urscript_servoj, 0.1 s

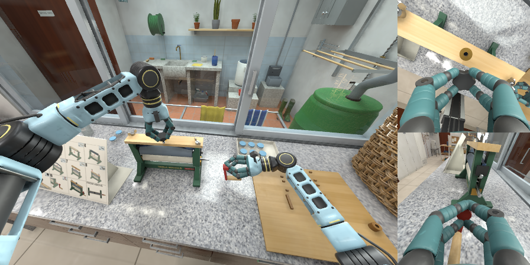R joints 13 36 -13 92 103 -72 8, 489 -143 130, 16 92 -35, 99 -13 10, 0, tips 20 3 127, 19 9 132, -19 5 129, -19 -6 129. L joints 94 31 -77 81 92 -104 161, 532 136 292, 1 -2 -100, 34 -94 2, 16, tips 19 16 130, 19 -16 130, -19 -17 131, -19 18 131. Torso joints 843. Base. Camera 140 -3 632, 76 -1 -65, -2 -100 0
servoj([0.2279, 0.6203, -0.2290, 1.6024, 1.8009, -1.2634, 0.1376]) # right
rq_move(255) # right
set_thumb([0.020, 0.003, 0.127]) # right
set_index([0.019, 0.009, 0.132]) # right
set_middle([-0.019, 0.005, 0.129]) # right
set_ring([-0.019, -0.006, 0.129]) # right
servoj([1.6419, 0.5348, -1.3521, 1.4140, 1.5978, -1.8076, 2.8085]) # left
rq_move(219) # left
set_thumb([0.019, 0.016, 0.130]) # left
set_index([0.019, -0.016, 0.130]) # left
set_middle([-0.019, -0.017, 0.131]) # left
set_ring([-0.019, 0.018, 0.131]) # left
set_torso([0.843])
set_base([0.000, 0.000, 0.0000])

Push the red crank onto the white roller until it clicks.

servoj([0.3320, 0.4411, -0.2322, 1.2422, 1.9627, -1.3904, -0.0857]) # right
set_thumb([0.019, 0.012, 0.122]) # right
set_index([0.019, -0.018, 0.116]) # right
set_middle([-0.019, -0.014, 0.117]) # right
set_ring([-0.019, 0.015, 0.117]) # right
servoj([1.6515, 0.4567, -1.3646, 1.2898, 1.5858, -1.8174, 2.8683]) # left
rq_move(254) # left
set_thumb([0.017, -0.013, 0.115]) # left
set_index([0.024, 0.027, 0.095]) # left
set_middle([-0.015, 0.030, 0.093]) # left
set_ring([-0.015, -0.029, 0.092]) # left
set_base([0.000, 0.000, -0.0002])
